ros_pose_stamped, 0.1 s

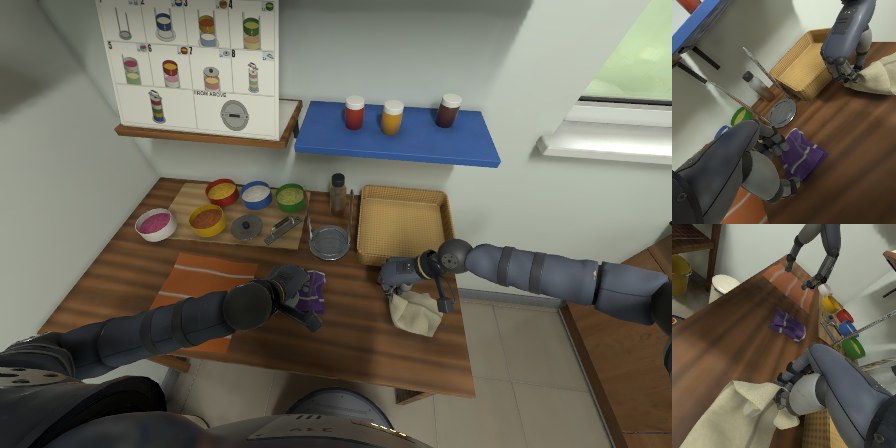R 432 -94 82, 0 -1 -100, 5 100 -1, 0, tips 14 35 125, 21 49 125, 4 50 125, -13 47 122, -28 49 109. L 356 133 152, 0 0 -100, -98 20 0, 42, tips 15 -18 125, 21 -75 126, 4 -76 126, -13 -76 122, -27 -78 110. Base. Head 8 52. Camera 125 11 751, 61 9 -79, 14 -99 0
right_pose: {position: {x: 0.4317, y: -0.0938, z: 0.0822}, orientation: {x: 0.026, y: 1.000, z: -0.004, w: 0.001}}
right_gripper: {position: 0.0000}
right_thumb: {thumb_x: 0.0138, thumb_y: 0.0352, thumb_z: 0.1247}
right_index: {index_x: 0.0213, index_y: 0.0489, index_z: 0.1252}
right_middle: {middle_x: 0.0039, middle_y: 0.0497, middle_z: 0.1254}
right_ring: {ring_x: -0.0127, ring_y: 0.0469, ring_z: 0.1219}
right_little: {little_x: -0.0280, little_y: 0.0488, little_z: 0.1093}
left_pose: {position: {x: 0.3556, y: 0.1334, z: 0.1520}, orientation: {x: -0.633, y: 0.774, z: -0.001, w: 0.001}}
left_gripper: {position: 0.0424}
left_thumb: {thumb_x: 0.0146, thumb_y: -0.0180, thumb_z: 0.1245}
left_index: {index_x: 0.0208, index_y: -0.0753, index_z: 0.1258}
left_middle: {middle_x: 0.0042, middle_y: -0.0757, middle_z: 0.1255}
left_ring: {ring_x: -0.0129, ring_y: -0.0757, ring_z: 0.1217}
left_little: {little_x: -0.0275, little_y: -0.0780, little_z: 0.1097}
base: {forward: 0.0000, left: 0.0000, turn_left: 0.000}
head: {pan: 0.140, tilt: 0.908}

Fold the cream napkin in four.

right_pose: {position: {x: 0.4312, y: -0.0888, z: 0.0771}, orientation: {x: 0.026, y: 1.000, z: -0.004, w: 0.001}}
right_thumb: {thumb_x: 0.0162, thumb_y: 0.0514, thumb_z: 0.1196}
right_index: {index_x: 0.0199, index_y: 0.0388, index_z: 0.1209}
right_middle: {middle_x: 0.0044, middle_y: 0.0446, middle_z: 0.1230}
right_ring: {ring_x: -0.0126, ring_y: 0.0475, ring_z: 0.1218}
right_little: {little_x: -0.0279, little_y: 0.0488, little_z: 0.1093}
left_pose: {position: {x: 0.3558, y: 0.1334, z: 0.1520}, orientation: {x: -0.633, y: 0.774, z: -0.001, w: 0.001}}
left_gripper: {position: 0.0422}
left_thumb: {thumb_x: 0.0147, thumb_y: -0.0179, thumb_z: 0.1245}
left_index: {index_x: 0.0207, index_y: -0.0758, index_z: 0.1250}
left_middle: {middle_x: 0.0042, middle_y: -0.0758, middle_z: 0.1255}
left_ring: {ring_x: -0.0129, ring_y: -0.0757, ring_z: 0.1216}
left_little: {little_x: -0.0274, little_y: -0.0782, little_z: 0.1097}
head: {pan: 0.142, tilt: 0.908}
